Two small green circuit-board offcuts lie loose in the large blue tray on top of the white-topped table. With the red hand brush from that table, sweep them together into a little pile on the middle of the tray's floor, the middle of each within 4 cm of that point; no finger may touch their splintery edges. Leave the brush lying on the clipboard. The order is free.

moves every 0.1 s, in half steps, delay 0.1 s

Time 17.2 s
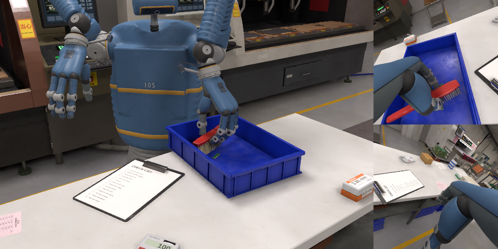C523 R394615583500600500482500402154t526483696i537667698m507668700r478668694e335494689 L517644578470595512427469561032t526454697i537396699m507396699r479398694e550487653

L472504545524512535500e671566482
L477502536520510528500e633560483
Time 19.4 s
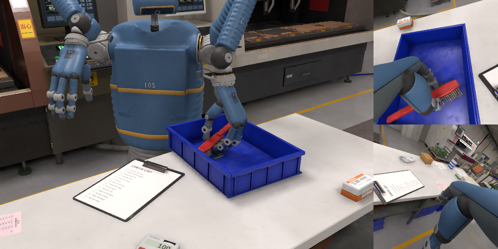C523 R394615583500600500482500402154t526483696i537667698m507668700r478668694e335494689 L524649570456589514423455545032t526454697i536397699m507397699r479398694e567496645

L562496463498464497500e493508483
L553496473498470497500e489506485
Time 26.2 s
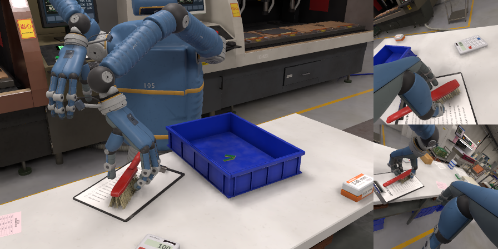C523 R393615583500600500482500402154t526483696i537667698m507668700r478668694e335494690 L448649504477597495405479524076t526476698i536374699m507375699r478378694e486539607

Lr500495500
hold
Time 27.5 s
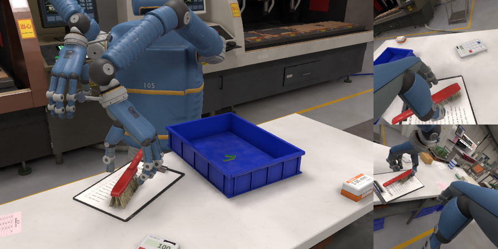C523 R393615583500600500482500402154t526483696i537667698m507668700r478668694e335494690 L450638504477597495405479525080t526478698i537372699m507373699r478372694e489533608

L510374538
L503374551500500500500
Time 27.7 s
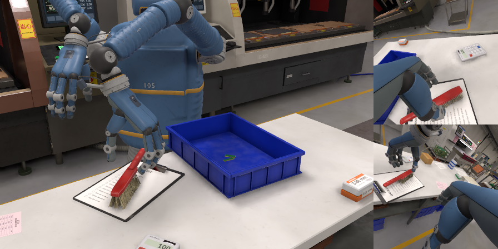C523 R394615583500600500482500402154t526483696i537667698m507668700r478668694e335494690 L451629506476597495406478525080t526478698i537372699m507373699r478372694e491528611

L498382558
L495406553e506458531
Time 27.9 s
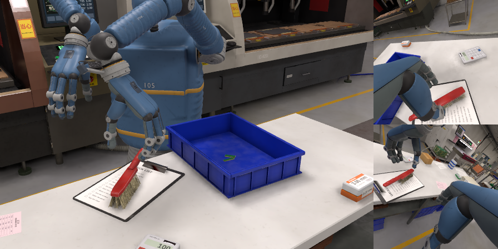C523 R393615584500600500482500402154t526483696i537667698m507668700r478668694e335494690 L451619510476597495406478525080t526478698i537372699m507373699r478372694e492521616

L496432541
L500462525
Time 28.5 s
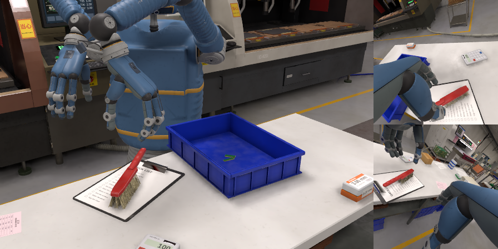C523 R394616583500600500482500402154t526483696i537667698m507668700r478668694e335494689 L451611515477597495406479525080t526478698i537372699m507373699r478372694e493515620

hold
hold
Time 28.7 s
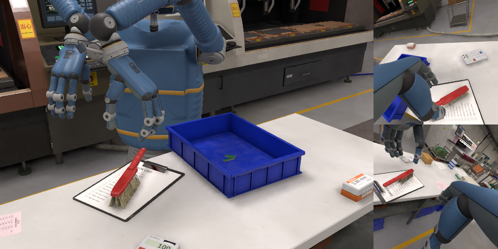C523 R393615583500600500482500402154t526483696i537667698m507668700r478668694e335494689 L451611515477597495406479525080t526478698i537372699m507373699r478372694e493515620

L501496502
hold
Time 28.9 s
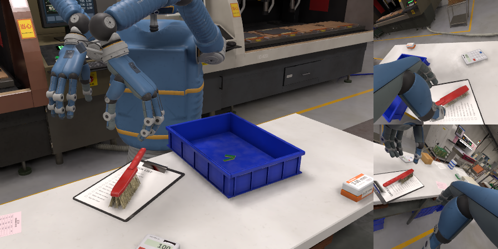C523 R393615583500600500482500402154t526483696i537667698m507668700r478668694e335494690 L450611515477597495406478525080t526478698i537372699m507373699r478372694e493516620

hold
L502498503
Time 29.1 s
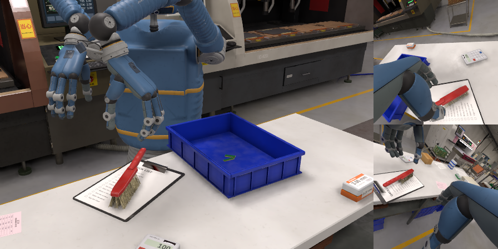C523 R393615583500600500482500402154t526483696i537667698m507668700r478668694e335494689 L450611515477597495406478525080t526478698i537372699m507373699r478372694e493516620

L502498503
hold
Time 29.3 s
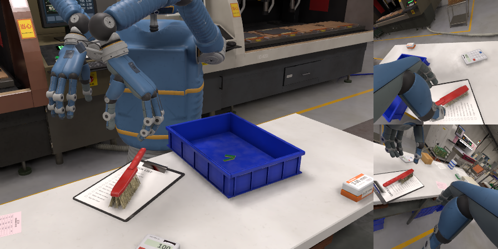C523 R393615583500600500482500402154t526483696i537667698m507668700r478668694e335494689 L450611515477597495406478525080t526478698i537372699m507373699r478372694e493516620

hold
hold
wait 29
done
